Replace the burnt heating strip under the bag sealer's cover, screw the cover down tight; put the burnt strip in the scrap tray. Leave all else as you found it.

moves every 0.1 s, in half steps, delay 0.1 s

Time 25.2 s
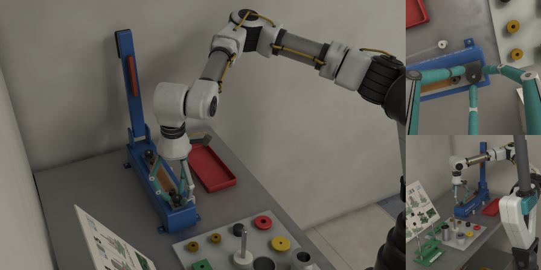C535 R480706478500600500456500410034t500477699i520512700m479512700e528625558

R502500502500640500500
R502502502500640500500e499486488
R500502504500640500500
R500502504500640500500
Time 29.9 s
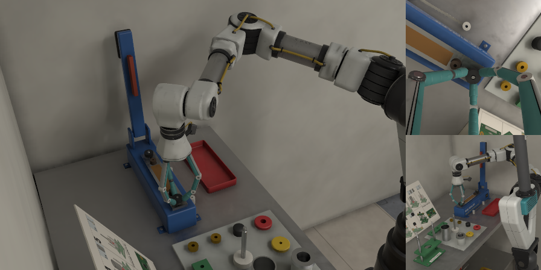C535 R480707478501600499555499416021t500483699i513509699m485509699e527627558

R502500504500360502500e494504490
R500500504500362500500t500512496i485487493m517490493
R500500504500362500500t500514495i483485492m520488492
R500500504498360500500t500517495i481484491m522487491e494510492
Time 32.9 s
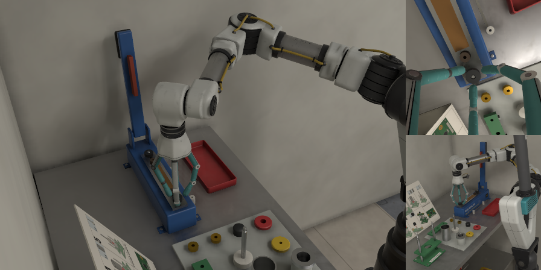C535 R480706478500600500583499445034t500477699i520511700m480511700e527627558

R500500502500646500500e498484490
R502500502500646500500
R502500504500646500500
R502502502500646500500e497488488
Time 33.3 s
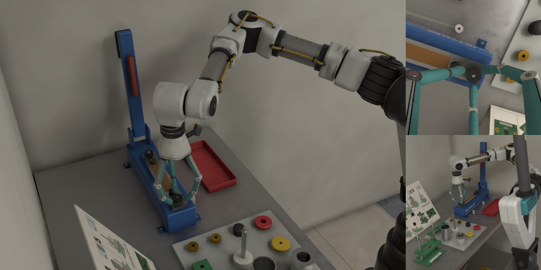C535 R480706478500600500515500401034t500477699i520511700m480511700e528625558

R500502502500646500500
R502502502500644500500e497486488
R502502504500644500500
R502502502500646500500e499486488
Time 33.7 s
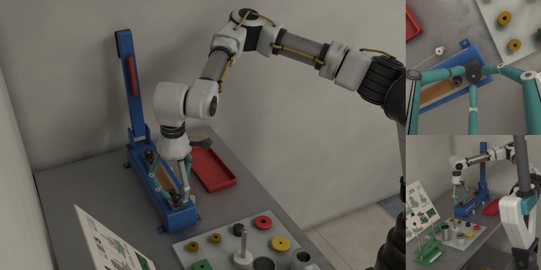C535 R480706478500600500438500422034t500477699i520511700m480511700e528624558

R500502502500646500500
R500500502500646500500e499482486
R500500502500646500500
R502502504500646500500
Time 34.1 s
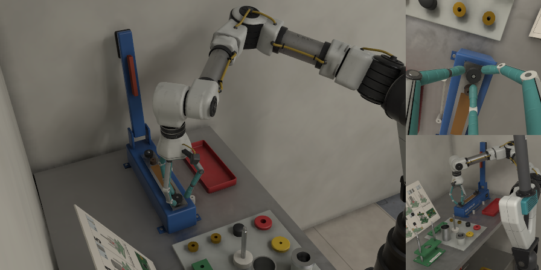C535 R480706478500600500400500493034t500477699i520511700m480511700e528622557

R502504504500646500500e499486488
R502506504500638500500
R502506502500600500500
hold
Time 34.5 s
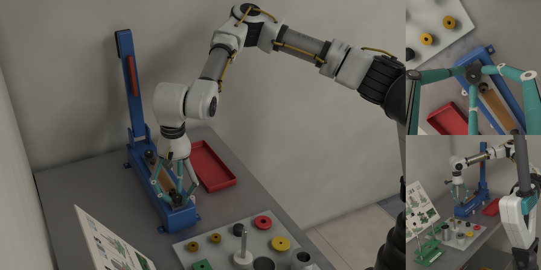C535 R480707478500600500427500568034t500477699i520511700m480511700e528620557

hold
R500502504500506500500
hold
hold
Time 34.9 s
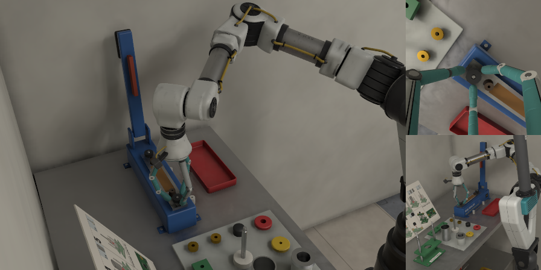C535 R480707478501600500445500584034t500477699i520511700m480511700e528619556

Rt500504500i495498500m505497500
hold
R502500502t500504500i495498500m505497500
Rt500504500i495497500m505497500
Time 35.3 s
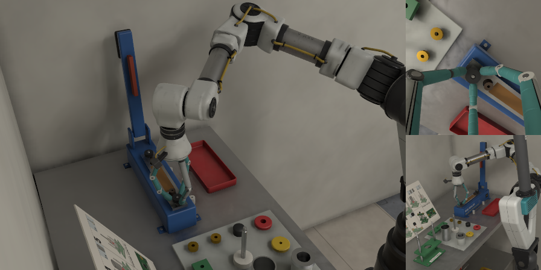C535 R480707478501600500446500584025t500480699i516510700m484509700e528620556

Rt500500501i500499500m501500500
Rt500506498i491494496m509495496
Rt500513495i481489492m518489492
Rt500519493i474485489m525485489
R502500502500476500500i476485489
R502500502498432500500e498502496
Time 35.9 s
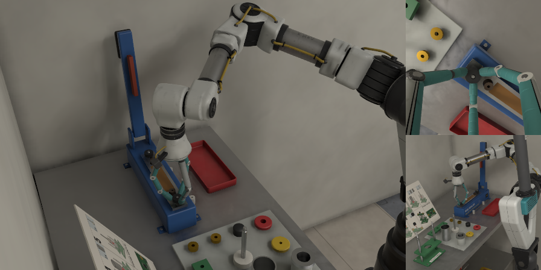C535 R480707478501600500446500584021t500483699i514509699m486508699e528620556

R502500502498390500500m523486490
R502500502498366500500
R502498502500358500500e494508492
R502498502500354500500
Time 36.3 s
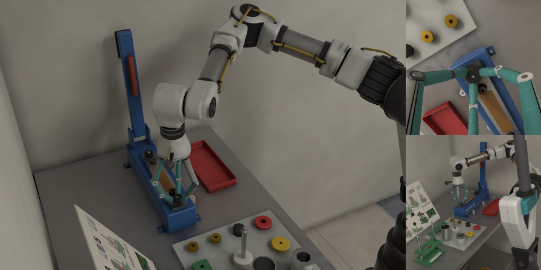C535 R480707478501600500412501548021t500483699i514510699m486508699e528621557

R502498502498354500500
R502498504498354500500e494512496
R502498504498354500500i478483490
R504498504498354500500e496506496
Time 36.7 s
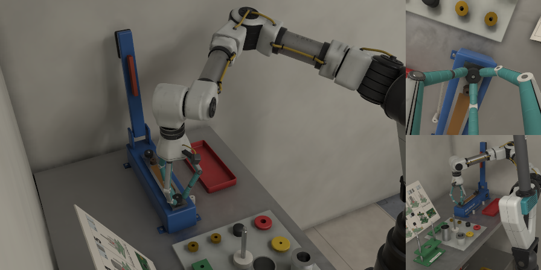C535 R479707478501600500405501468021t500483699i514510699m486508699e528623557

R504498504500354500500
R504498504500354500500e496502494
R502498504500354500500
R502498504500354500500
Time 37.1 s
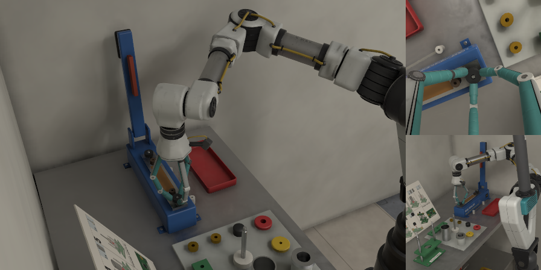C535 R480707478500600500459500409021t500483699i514510699m486508699e528625558

R502498504498354500500e496508496
R502496504498354500500
R502496504498354500500
R502496504500354500500e496506494
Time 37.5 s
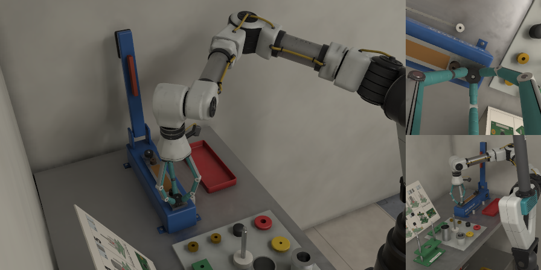C535 R480707478501600500540499408021t500483699i514509699m486508699e527626558

R502496504500354502500
R502496504500354502500e496500492
R502500504498354500500
R500502504500354500500
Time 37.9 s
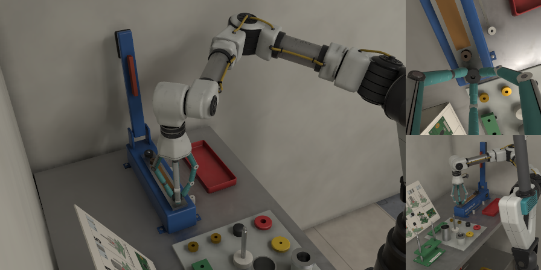C535 R480706478500600500595500468021t500483699i514509699m486508699e527628558

R500502504500380500500e496506494
R500500504500424500500
hold
R500502502500488500500
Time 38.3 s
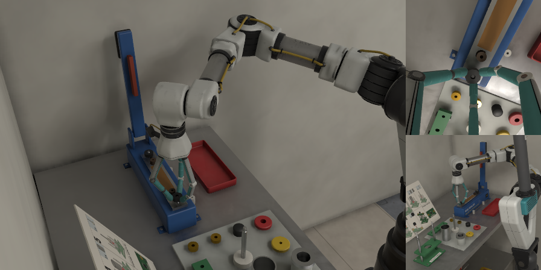C535 R480706478500600500593500536021t500483699i514509699m486508699e527629558

hold
hold
R502492504t500517494i479484490m522485490
R502482504
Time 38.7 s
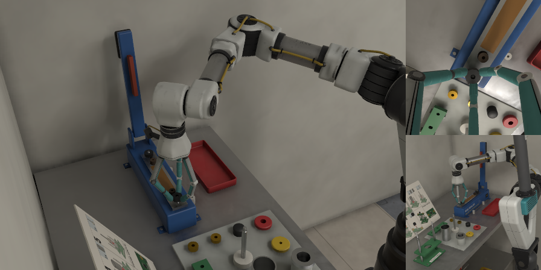C535 R480706478501600500591499541021t500483699i514509699m487508699e527629558

R500472504t500516495i480485491m520486491
R498466502498506500500
R484462501500534500500t500516495i481486491
R468462500500568500500e493476474
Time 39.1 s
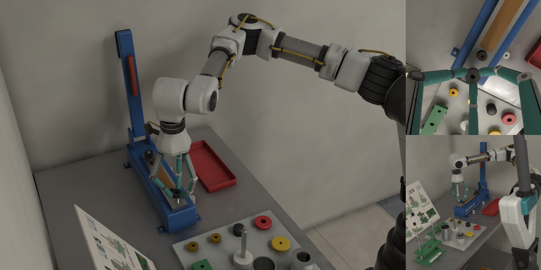C535 R480702478501600500591499540021t500482699i514508699m486508699e527627558

R448476497500598500500t500515495m519487492e488478459
R434494497500616500500i481486492e482488449
R424506496500624500500e479494441
R422518496502628500500e479500437
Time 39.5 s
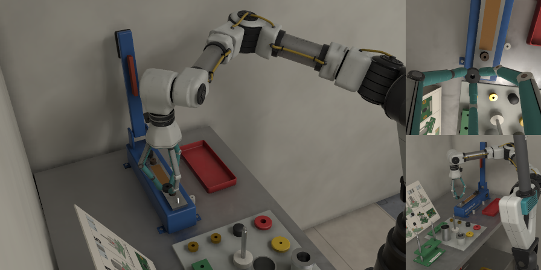C535 R472698478501600500600499495021t500482699i514508699m486507699e526624554

R424526496502628502500e479500435
R428534497502630502500
R438548499500630502500
R448560499500630502500e483520447
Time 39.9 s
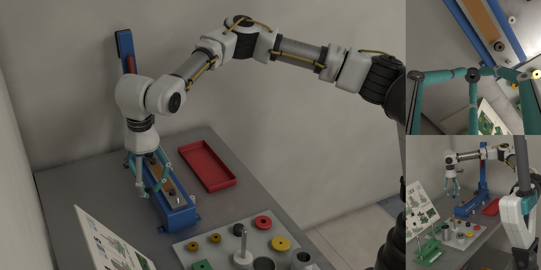C535 R460701477501600500571500430021t500482699i514508699m486507699e523625545

R462570500500630502500e484524455
R474576501500630502500e488524463
R484580501500630500500e489528469
R492580504500628500500e491528476
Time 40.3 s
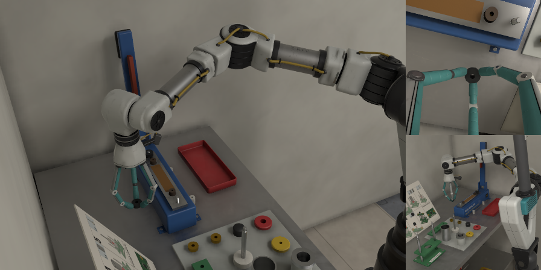C535 R452712476501600500505500400021t500482699i514508699m486507699e521628538

R498574504500618500500e493528482
R500562502500600502500e493520482
R502548502500568502500
R502532502m518487492
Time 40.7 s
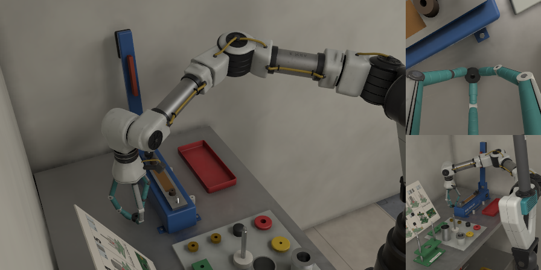C535 R451724476501600500441500419021t500482699i514508699m486507699e520632536

R502520502
hold
hold
hold
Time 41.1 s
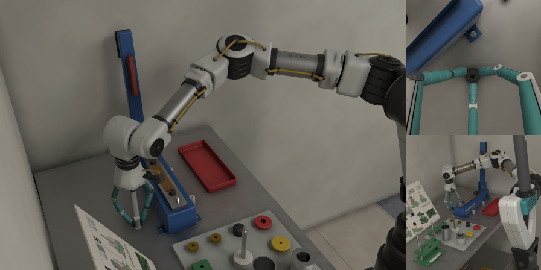C535 R451728476500600500429500430021t500482699i514508699m486507699e519634536

hold
Rt500512496i486490494m514490494
Rt500504499i495497499m505497499
Rt500499500i501500500m499500500
Rt500499500i501501500m499501500
Rt500498500i501501500m499501500
Rt500498500i502501500m498501500
Rt500497500i502501500m497501500
Rt500498500i503502500m496502500
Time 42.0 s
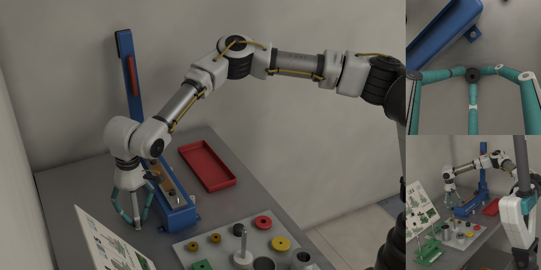C535 R451728476500600500429500430027t500478699i517510700m484509699e519634536

R502496502500502500500t500500501m497502500
R502482502500514500500i502501500m498502500
R502464502500530500500
R500442502500562500500
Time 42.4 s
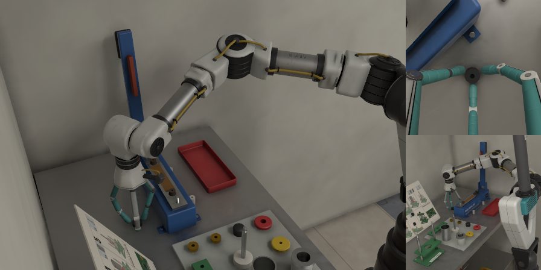C535 R451727476500600500426500432033t500477700i520511700m480511700e519633536

R500424504500590500500t500499500e504458490
R500412506500610500500e506450490
R501406514500618500500e508446494
R504408532500620500500e512448509
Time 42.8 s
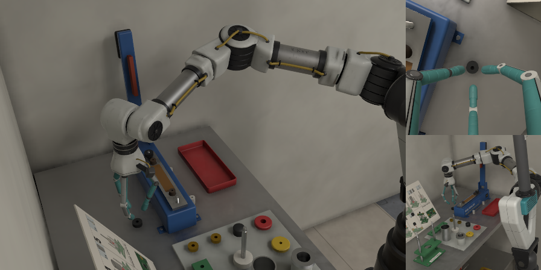C535 R451714476500600500403500476034t500476700i520511700m480511700e520627537

R505420554500622498500e515454525
R508438576500622500500e520462545
R510460593500622500500e519474555
R511482601500622500500e525482565
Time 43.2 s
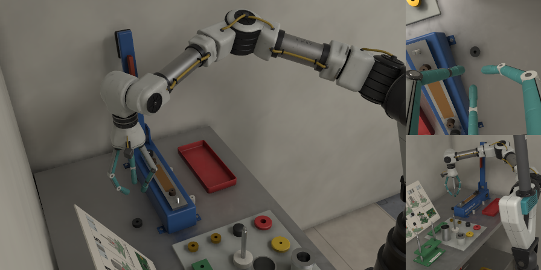C535 R452701485500600500410500543034t500476700i520511700m480511700e523619542

R511494605500622500500e527486565
R511502605500622498500e527500565
R511506605500622498500e525516567
R511510607500622498500e527518567
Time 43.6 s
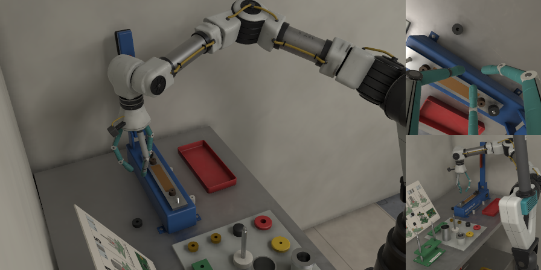C535 R453700502500600500459500591034t500476700i520511700m480511700e528617554

R511510607502620500500e527512561
R511508603502610500500
R511508595502594500500
R508508580500562500500
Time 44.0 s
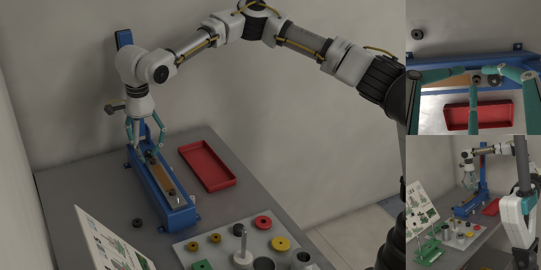C535 R455701519500600500523500597034t500476700i520511700m480511700e533619566

R509508567500534500500
R504506542500512500500
R503502522
hold
